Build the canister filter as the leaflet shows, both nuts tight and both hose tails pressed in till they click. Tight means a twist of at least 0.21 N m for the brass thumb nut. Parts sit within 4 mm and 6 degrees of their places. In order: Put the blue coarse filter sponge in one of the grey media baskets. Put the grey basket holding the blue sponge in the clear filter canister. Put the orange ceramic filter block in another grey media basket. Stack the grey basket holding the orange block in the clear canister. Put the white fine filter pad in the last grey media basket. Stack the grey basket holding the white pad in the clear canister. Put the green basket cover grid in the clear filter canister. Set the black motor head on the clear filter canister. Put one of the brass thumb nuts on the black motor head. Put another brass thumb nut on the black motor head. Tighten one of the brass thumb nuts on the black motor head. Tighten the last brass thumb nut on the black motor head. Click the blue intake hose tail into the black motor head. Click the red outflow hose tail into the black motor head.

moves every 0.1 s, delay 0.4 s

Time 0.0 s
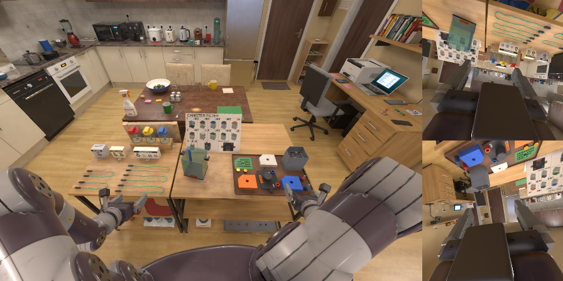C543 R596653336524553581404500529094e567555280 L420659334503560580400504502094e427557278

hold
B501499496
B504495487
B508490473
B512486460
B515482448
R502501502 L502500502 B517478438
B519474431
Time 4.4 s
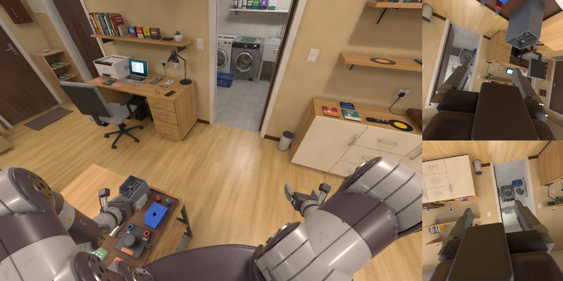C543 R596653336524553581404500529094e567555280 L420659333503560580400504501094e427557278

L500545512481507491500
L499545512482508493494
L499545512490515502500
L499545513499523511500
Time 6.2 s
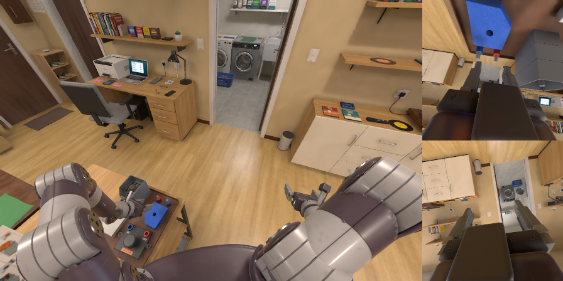C543 R596653336524553581404500529094e568555280 L420702346524582552410500543049e413587304

hold
L499508500
L498518501
L497528502500499500500
L496533502
L496528501
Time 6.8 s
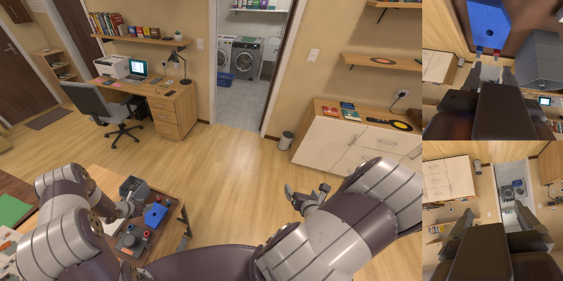C543 R596653336524553581404500529094e567555280 L419702346524582552410500543049e413587304

L498517500
L499507500
L500502499500499500500
hold
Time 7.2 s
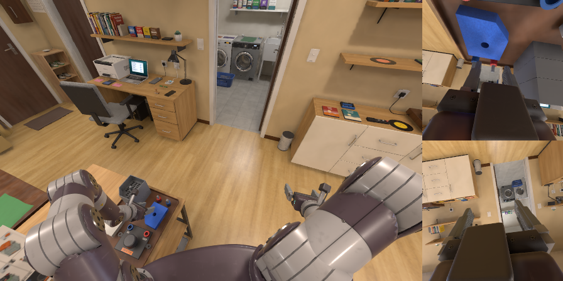C543 R596653335524553581404500529094e568555280 L418714346524582552409500542049e411598306

hold
hold
hold
hold
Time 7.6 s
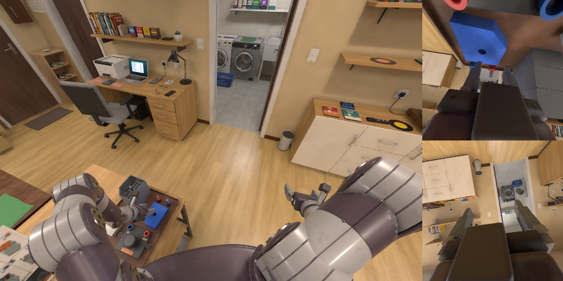C543 R596653336524553581404500529094e568555280 L418718347524582552409500541049e410602307

L500503499
L500509500501500501500
L500514500
L501516499
L500512499
L500507499
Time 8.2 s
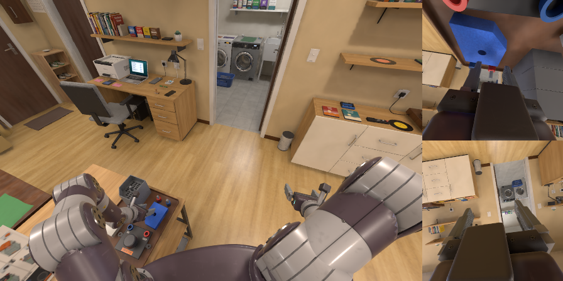C543 R596653336524553581404500529094e567555280 L418720347523582552409500541049e410604307

L500503499
L500502499
hold
hold
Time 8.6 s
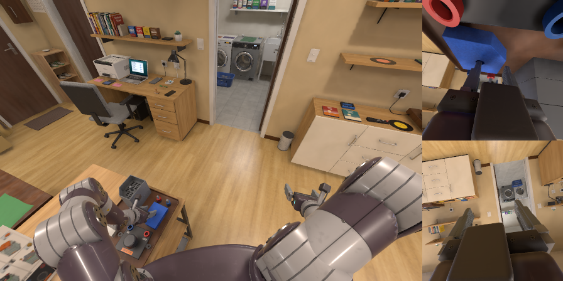C543 R596653336524553581404500529094e568555280 L418725347523582553409499541049e410609307

L500499500500500500481
hold
hold
hold
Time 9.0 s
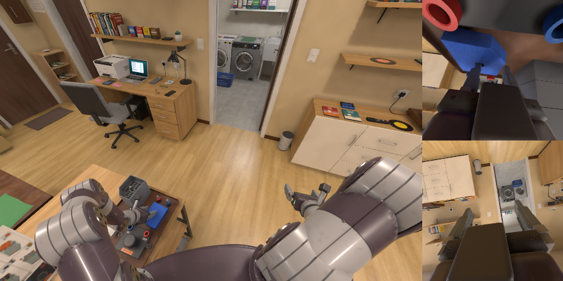C543 R596653336524553581404500529094e568555280 L418726347523582553409499541049e410611307

hold
hold
hold
hold
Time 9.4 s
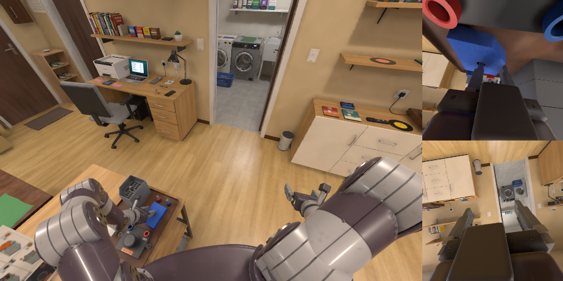C543 R596653336524553581404500529094e568555280 L417725347524582553409500541036e410610308

L501501499500500501496
hold
hold
L501494499
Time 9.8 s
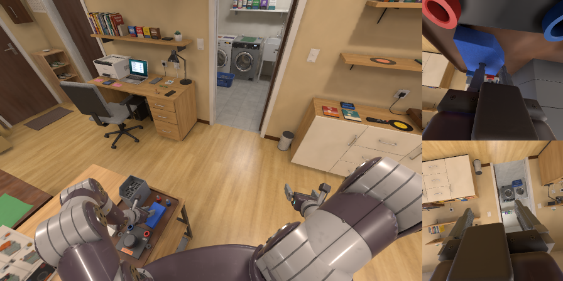C543 R596653336524553581404500529094e568555280 L417725347524582553409500541033e410610308

L500485500
L498472504
L496461509
L494454514500499500500
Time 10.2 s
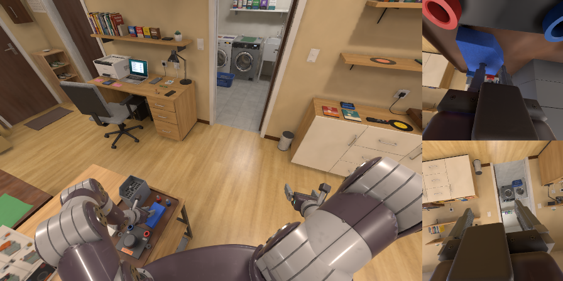C543 R596653336524553581404500529094e568555280 L418725347523582552409499541031e410609307

L492453518500498499500
L490454522500498499500
L489456523500498500500
L491462520500498500500
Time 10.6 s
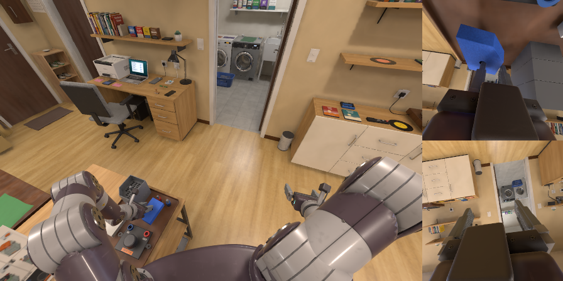C543 R596653336524553581404500529094e568555280 L416710350522582553409499540030e412596307

L493469515
L495479510500499499500
L497488506
L499494503
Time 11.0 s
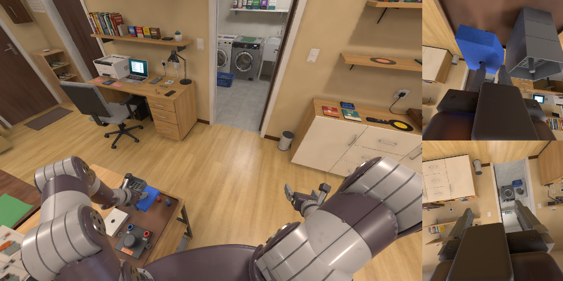C543 R596653336524553581404500529094e568555280 L412692359521582553407499537031e415581306

hold
L500499499
hold
hold
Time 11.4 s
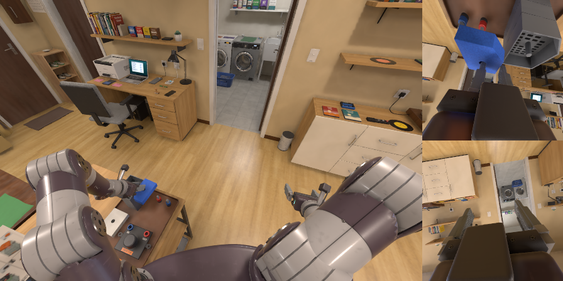C543 R596653336524553581404500529094e568555280 L411686363521582554407500536031e415577306

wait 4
L492499502
L482499506
L467499513
L456500517501499499500
L454501517
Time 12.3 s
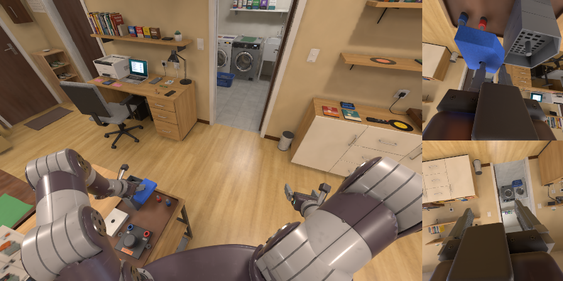C543 R596653336524553581404500529094e568555280 L411686363521582554407500536031e415577306

L460501515500499499500
L473502510
L485503505
L494501502
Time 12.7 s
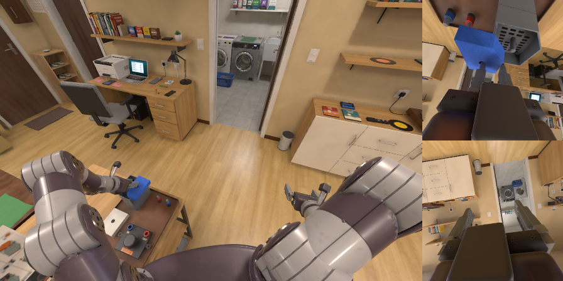C543 R596653336524553581404500529094e568555280 L396686369522581554407501536031e406583308

hold
hold
hold
hold
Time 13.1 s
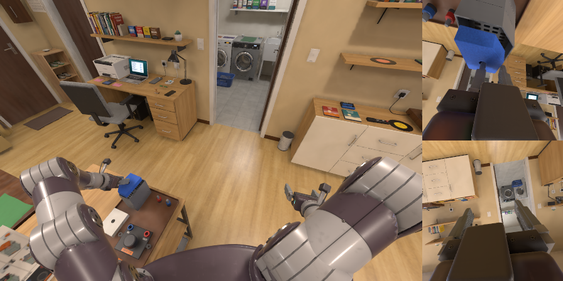C543 R596653335524553581404500529094e568555280 L386687373522581554407502536031e402587308

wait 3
L501504500501500500500
L501508500
L501511500
L500512499
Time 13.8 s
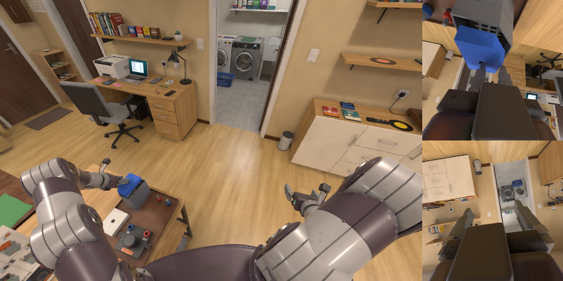C543 R596653336524553581404500529094e568555280 L385687373522581554406502535031e402588308

L500511499
L500508499
L501504499
L501502499
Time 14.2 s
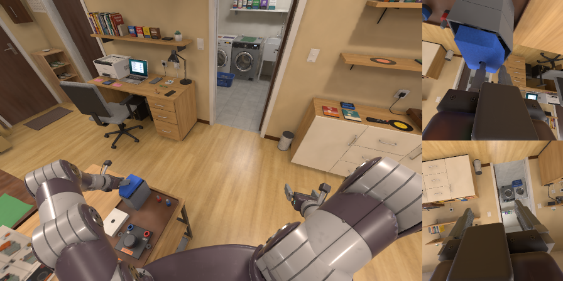C543 R596653335524553581404500529094e568555280 L386692373522581555407501535031e401592309

hold
hold
hold
hold
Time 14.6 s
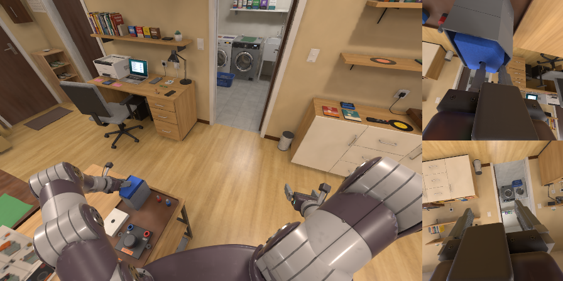C543 R596653336524553581404500529094e568555280 L386695373522581555406501535031e401594310

hold
L501498499
hold
hold
hold
L501499499500501500511
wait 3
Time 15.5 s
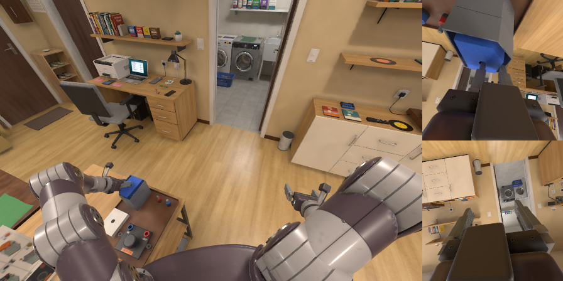C543 R596653336524553581404500529094e568555280 L386695373522581555406501535031e401594310

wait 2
L502493498
L505488498500503502500
L505490497498513509500
L504496496496523517496
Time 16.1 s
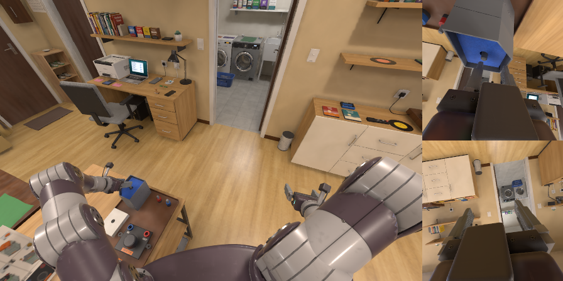C543 R596653336524553581404500529094e568555280 L386695373522581554407501536042e401594310

L502498496494529520500
L503499496493531520500
L502499496493532519500
L502499496492533517497
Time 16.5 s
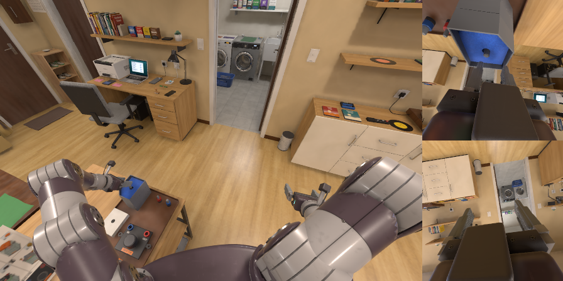C543 R596653336524553581404500529094e568555280 L387692372520585548415491552037e403590311

L503499495491534516500
L503499495491534515500
L503499495491534512500
L502499494490533510500
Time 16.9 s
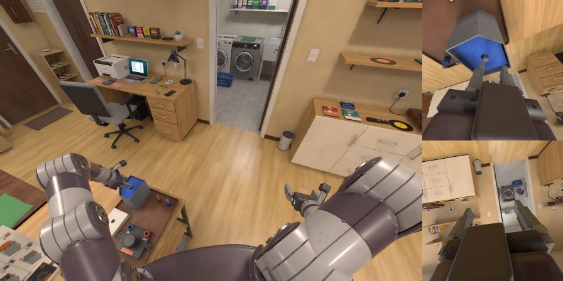C543 R596653335524553581404500529094e568555280 L388692371515593533447479582035e407588313

L501498495490532509500
L502499496490529507500
L502499497492520505500
L501499498495512503500
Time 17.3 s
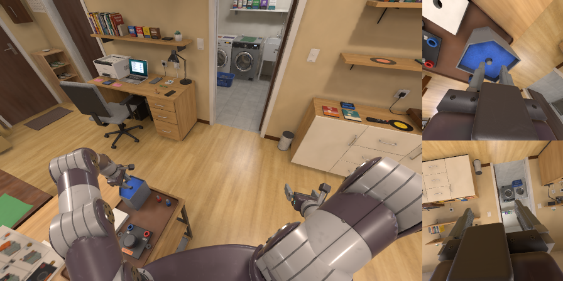C543 R596653335524553581404500529094e568555280 L389692370507599515497485599035e411588317

L500499498498506501500
hold
hold
hold
